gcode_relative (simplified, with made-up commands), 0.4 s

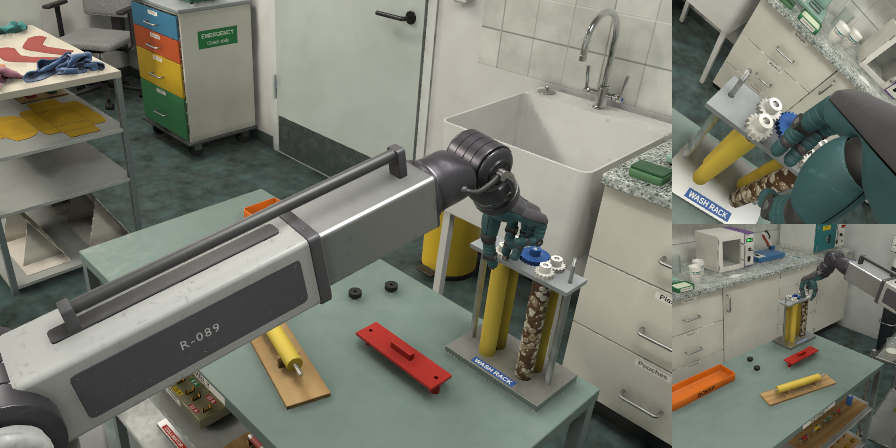R 768 143 258, 2 -1 -100, 96 28 1, 30, tips 15 25 122, 24 70 123, 6 70 123, -9 31 78, -18 32 70. Base. Camera 147 -568 818, 37 79 -49, 91 -41 2

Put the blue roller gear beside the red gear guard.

G91 G1 X67.4 Y12.4 Z22.5 A0.7 B0.4 C-0.4 S30.1
